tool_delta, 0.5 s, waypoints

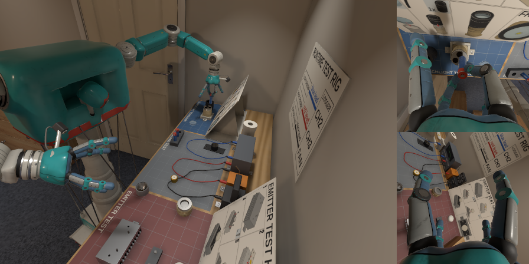R -204 353 337, 87 34 35, 41 -12 -90, 126, tips 0 -73 123, 72 0 123, 0 72 123, -72 0 123. L 106 494 1105, -1 100 -1, 51 0 -86, 13, tips 0 12 122, 84 0 118, 0 -14 122, -84 0 118. Base. Camera 664, 3 58 82, 100 -5 0

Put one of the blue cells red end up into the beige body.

R500500500 L506496519500500500487t500489494i501500500m500515492r499500500
